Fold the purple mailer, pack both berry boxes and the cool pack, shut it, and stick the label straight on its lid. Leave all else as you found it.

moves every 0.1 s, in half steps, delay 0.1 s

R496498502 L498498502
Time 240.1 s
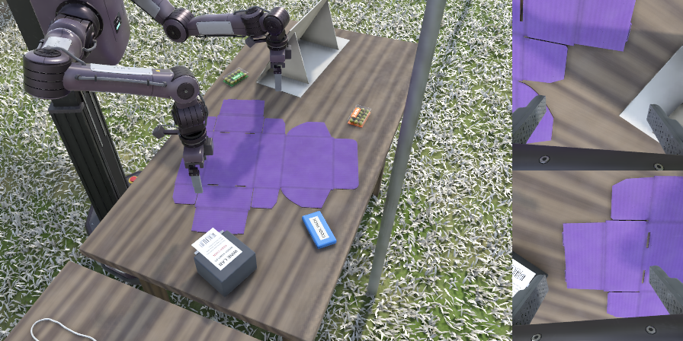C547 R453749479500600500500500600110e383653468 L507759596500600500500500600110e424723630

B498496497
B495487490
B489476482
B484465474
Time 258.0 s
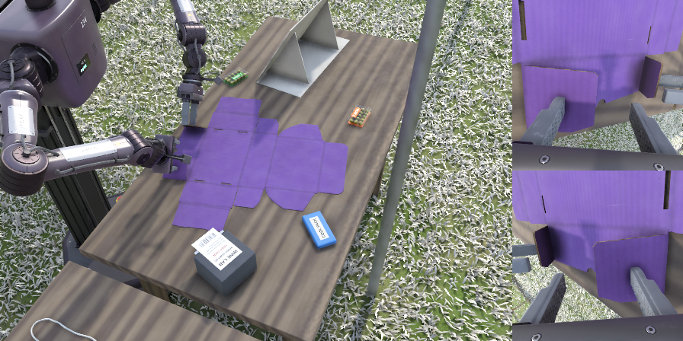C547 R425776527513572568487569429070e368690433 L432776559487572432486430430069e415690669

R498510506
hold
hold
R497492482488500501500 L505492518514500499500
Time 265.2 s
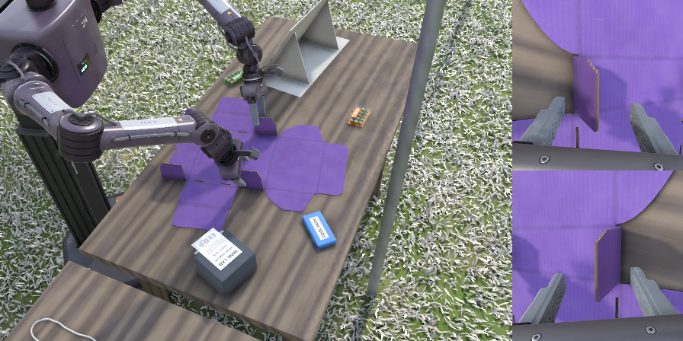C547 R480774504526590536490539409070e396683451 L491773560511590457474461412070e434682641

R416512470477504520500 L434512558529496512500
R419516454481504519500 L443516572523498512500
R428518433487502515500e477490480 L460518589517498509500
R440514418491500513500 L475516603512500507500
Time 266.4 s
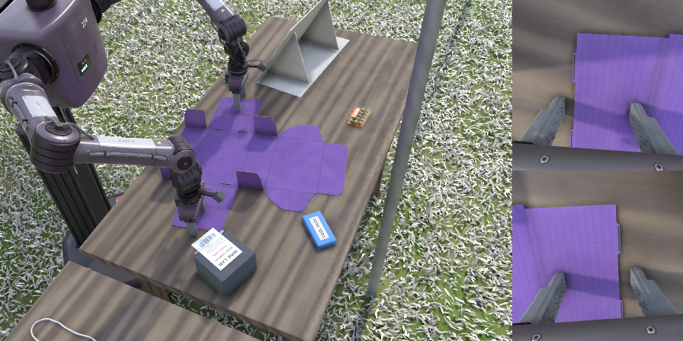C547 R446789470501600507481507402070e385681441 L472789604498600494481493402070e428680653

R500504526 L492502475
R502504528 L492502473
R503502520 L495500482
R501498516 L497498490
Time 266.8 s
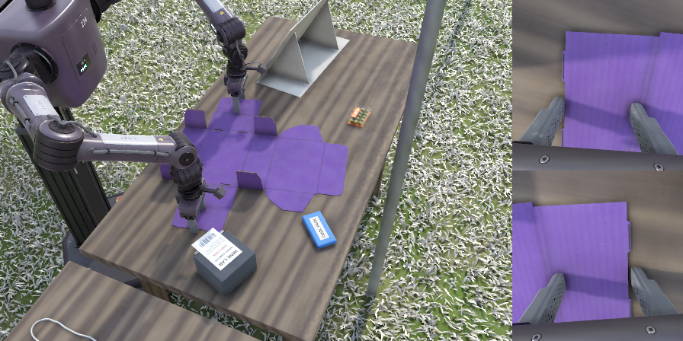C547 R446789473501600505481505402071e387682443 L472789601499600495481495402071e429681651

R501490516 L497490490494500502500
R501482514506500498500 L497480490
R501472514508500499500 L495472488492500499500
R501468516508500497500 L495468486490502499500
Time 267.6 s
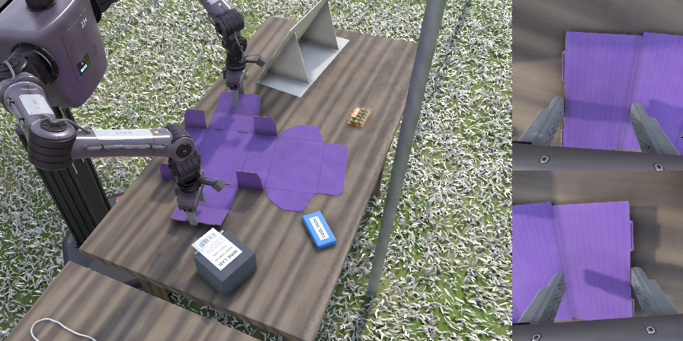C547 R446781474502600509480509402071e384679441 L471781600498600491481491402071e427678654

R504480524 L494480477
R503494516506498498500 L495494484494500502500
hold
hold
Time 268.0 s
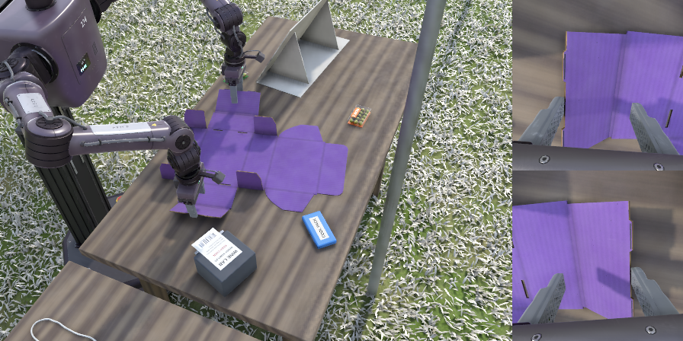C547 R447777477502599510480511403071e384677441 L471776597498599489481489402071e426676655

R496506494 L500506506
R494516477506500498500 L502518522
R494544474506500498500 L502544526492500501500e498516506
R493564481506500498500 L501564520492500501500e502528502
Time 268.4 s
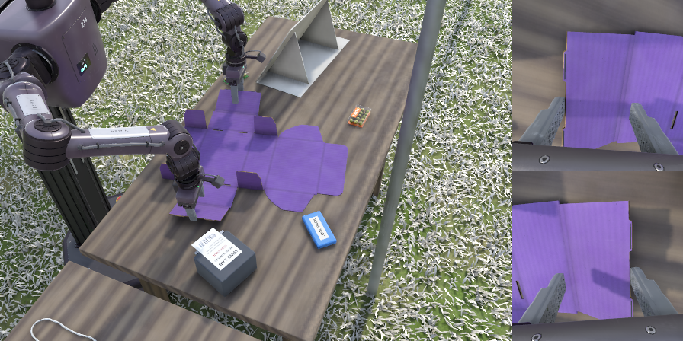C547 R446778475502599512481512403070e382679440 L471778599498599489481488403070e426677656

R496544498508500497500e506518502 L498544504492500499500e504526498
R501508514510500497488e502502500 L495508488492500501488
R504472522510500497500 L495472480488500501500e496496504
R500454526512500497474 L492454475488500501474e493484508
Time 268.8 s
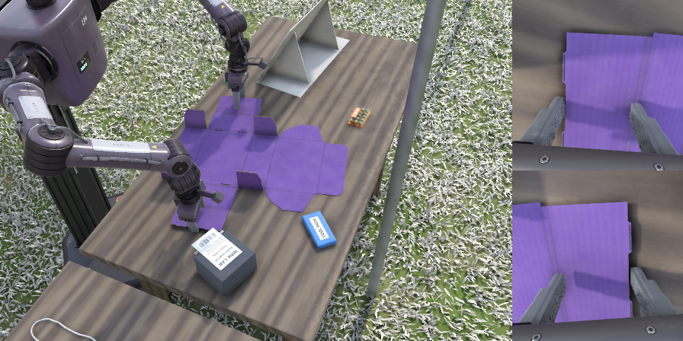C547 R446787472503598517481518403070e382682439 L472787601496598483481483403070e425681657

R507444537 L493444463490502501500
R508456553508496497467 L488458447490504501477
R509482551 L489484451
R506494526 L496494474498500500500
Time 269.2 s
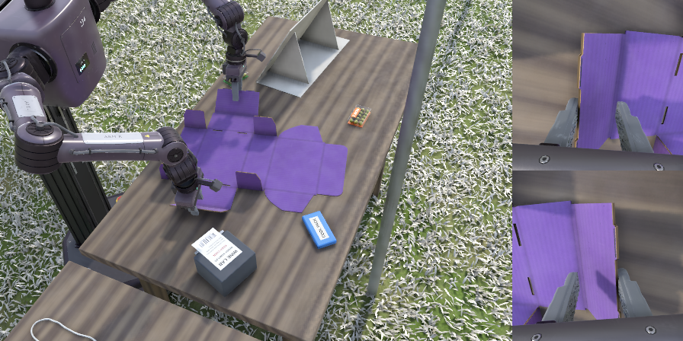C547 R447777477505597522481522404033e380679438 L470777596496597478481477404031e424678658

R505496520500500500500 L495496482
R499498516498500500469 L493496485502500500470
R497500514498500500500 L493500489
R497504510498500502500 L494504494504500498500
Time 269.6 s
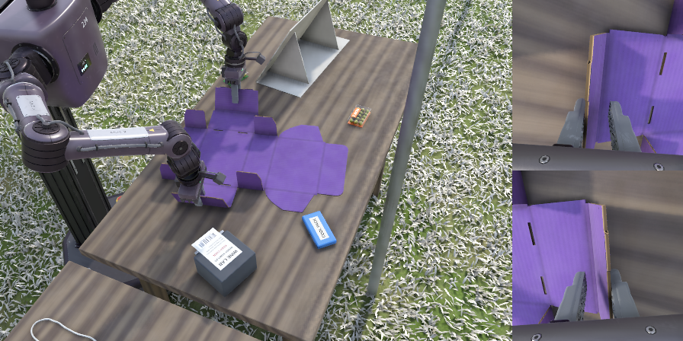C547 R448777481505597522481522404024e381679439 L470777592496597478481477405023e425677656

R500504504 L496506498
L498502498
hold
R498498502500500500500
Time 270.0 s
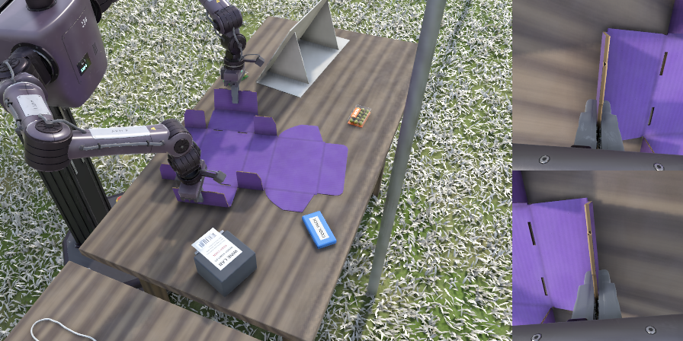C547 R448778483504598520481521404002e383679440 L469778591496598480481480404002e426678655

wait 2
R501478510488500503500 L497478490512500497500
R503458520474500506500 L495458480524500494500
R504448528472500506500 L494448472526500494500
R504450534476500504500 L492450467524500496500
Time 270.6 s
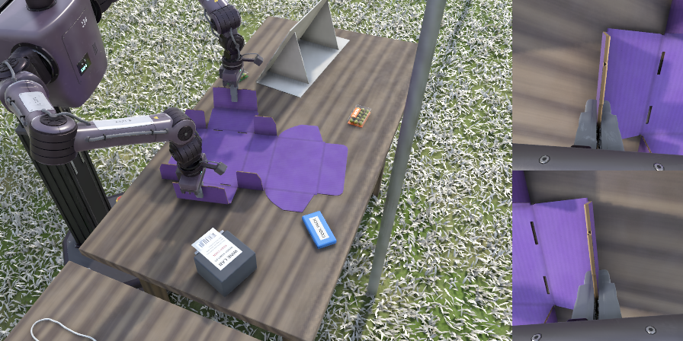C547 R448773485502600509481510402002e387676444 L469773589498600491481490402002e429674650

R505452540478500504500e552460558 L491452461522500496500
R507456545480500505500e553448570 L489456455520500495500e518458421
R507462549484500505500e549446576 L489462451516500497500e512454415
R508468553484500503500e545456579 L488468447514500497500e508458410
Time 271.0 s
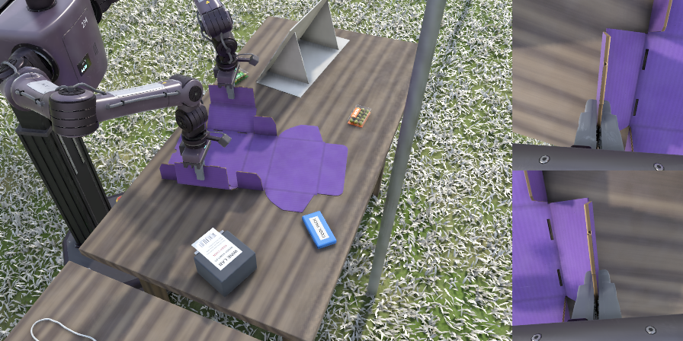C547 R450764493499600492480492402002e398666455 L467763581501600509481509402002e433666635

R508476555486498503500e542464585 L486476445514500495500e502466408
R508482553488498501500e535474581 L488482449512500497500e498476412
R504490532492500501500 L492490467506502496500e498488446
R499496508500500500500 L497496492e499496486
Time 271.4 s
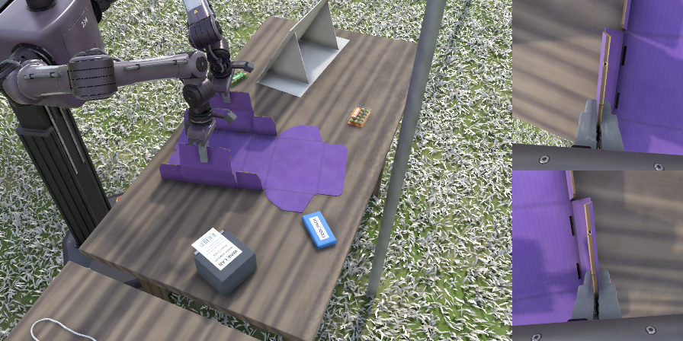C547 R452758504496598480481480404002e406658473 L465758569503598520481520404002e434658616

R495502482508500499500 L503502518492500501500e498494526
R491506463516500497523 L505506538484500503523e496496560
R489510457518500497500 L505510546482500503500
R487514457518500497500 L505514544482500503500
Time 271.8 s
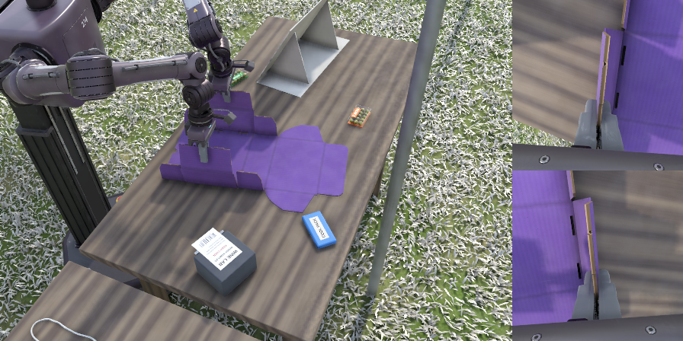C547 R452759501497599485481485403002e403658468 L466759572503599515481515403002e433656621

R489518459518500497500 L507520545482500503500
R491520463516502497500 L505522540484500503500e494530562
R494514477510502497500 L502512524490500501500
hold
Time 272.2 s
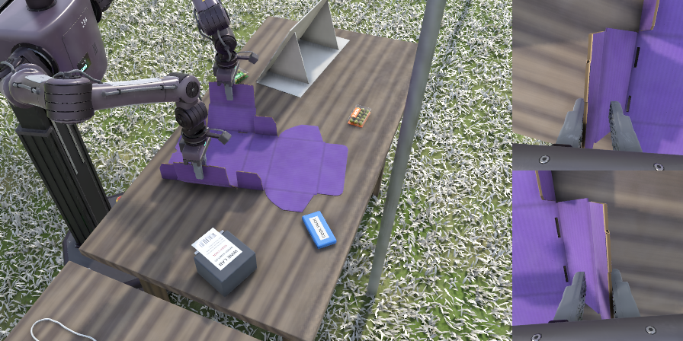C547 R450763492500600499481499402025e395661454 L468763581500600502480502402025e431660637

hold
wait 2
L498500502
hold
hold
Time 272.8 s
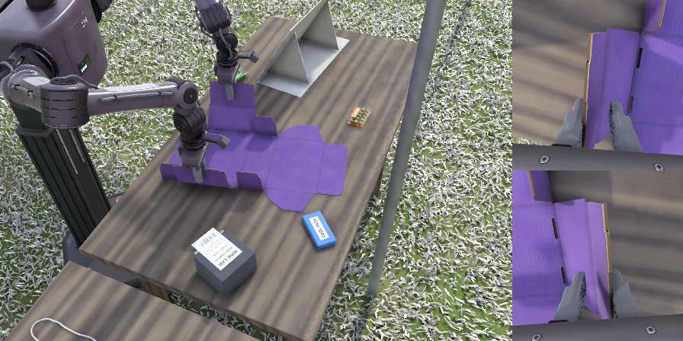C547 R450764491500600500480500402025e394662453 L468763582500600500480500402025e431661639

hold
L498498500
hold
hold
L496496500
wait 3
R498452500500500500540 L498456502500500500540
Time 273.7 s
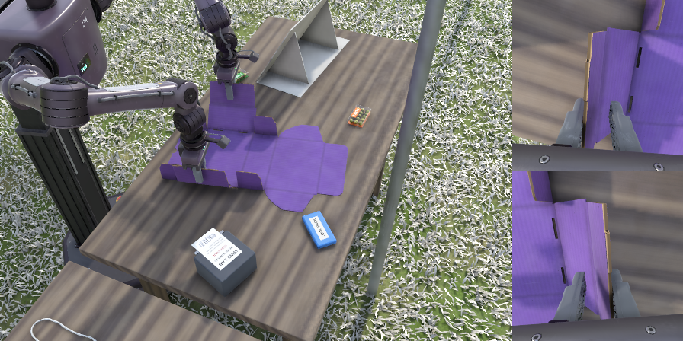C547 R450764491500600500480500402025e394662453 L468763582500600500480500402025e431661639

R500410502500500500540 L496416500500498500540
R501412512500508500540 L486414495500492500540
R506440524500518500540 L474438492500486500540
R516468531500528500529 L471466488498476498540
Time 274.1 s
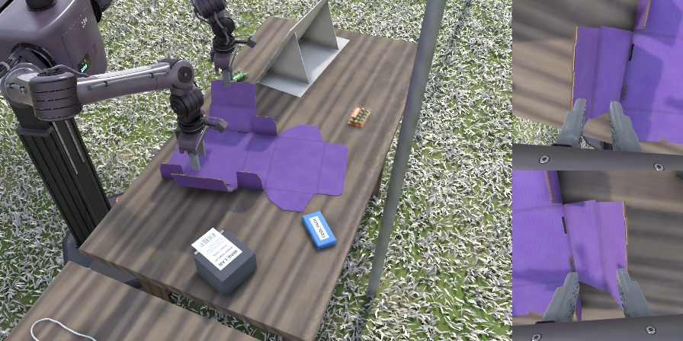C547 R450748493501600500476501403048e391656453 L466748581500600500484500401030e428655641

R518490535500536502500e530496534 L469490486498468498532
R517500537500538502500 L467500486498466500500
R519502539498536500500 L461504483498464498500
R517502541498536498500 L457504483500464498500e502500496
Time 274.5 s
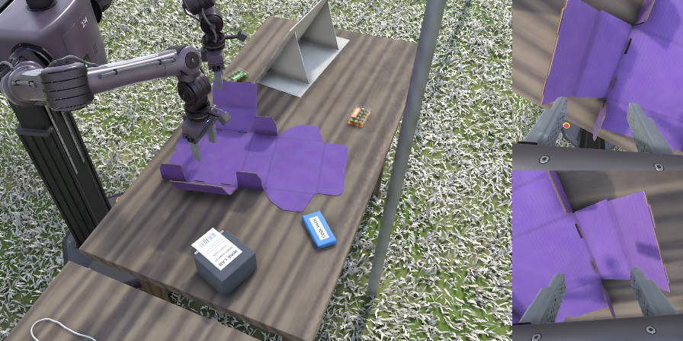C547 R455746501500600500451500413070e396655459 L459746578502600499509499400065e426655643

R515502541500538498500 L457504483500466498500
R515504539502538500500e527500540 L457504481498466498500
R517508537500536500500e525494544 L459506481498464498500
R517510537500536500500 L463508483498464498500
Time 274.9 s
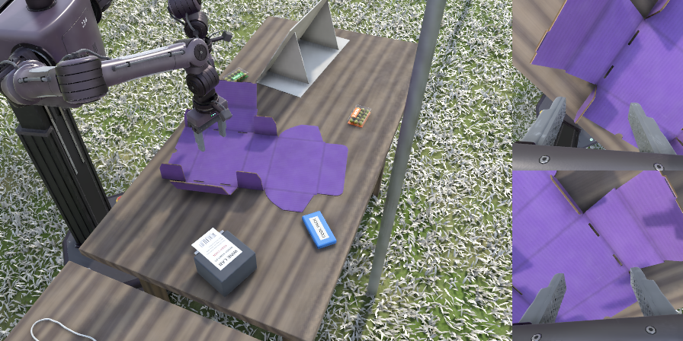C547 R459747510500600500428500431070e401656466 L450747574504600499535498406069e427655643

R514516535500538500500 L463512483498466500500e507500484
R512528533500538498500 L463518481498466500500e506492478
R510536533500536498500 L465524480498464498500e510502477
R506542530500536500500 L467532480498464500500e516516475
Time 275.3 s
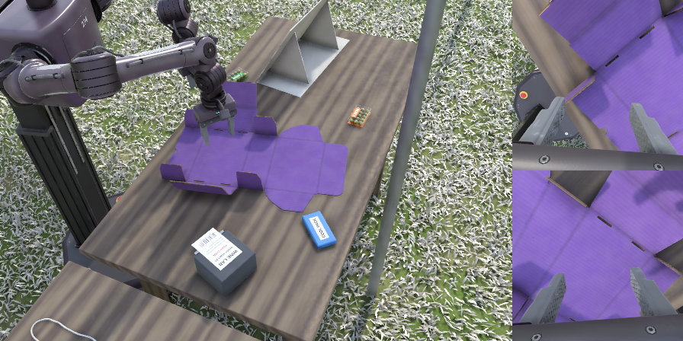C547 R463752518500600500411500454070e407659473 L442751570505600499559496419069e428655640

R506546530500538500500 L469538480498466500500
R506548528500538498500 L471542480498466500500
R504548528500536498500 L471542478496466500500
R504548528500536500500 L471542478496464500500
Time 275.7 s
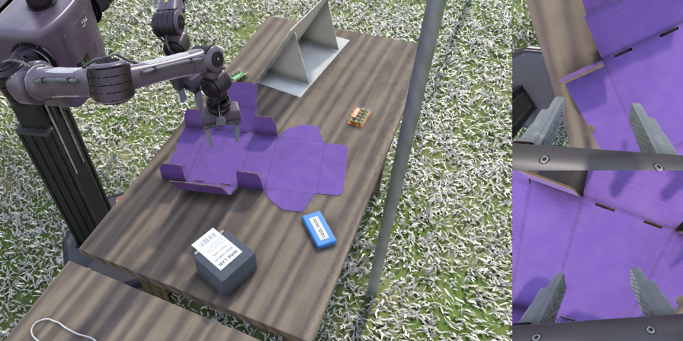C547 R465763525500600500402500482070e412667478 L436760566506600499579495438069e432659634

R506548528500538500500 L471542480498464500500
R506548528500538498500 L473542480498466500500
R504552524500534498500 L473542478498466500500
R503568516500524500500 L475544480498466500500
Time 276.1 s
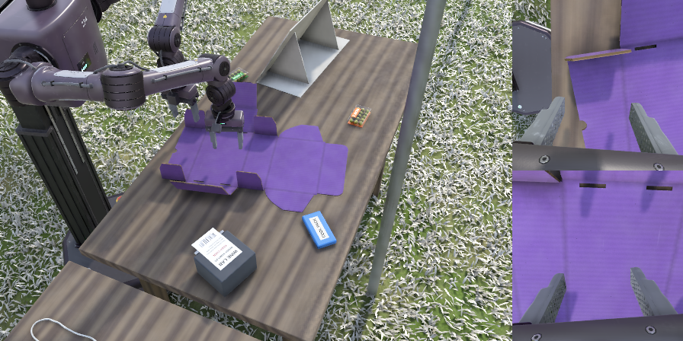C547 R467774531500600500401500511070e415676484 L430769561506600499592494462069e435667628

R499580510500512500500 L479548485498468500500
R498560506500504498500 L487566489498480500500
R498534502 L494580494500492498500
R498524500 L498560498
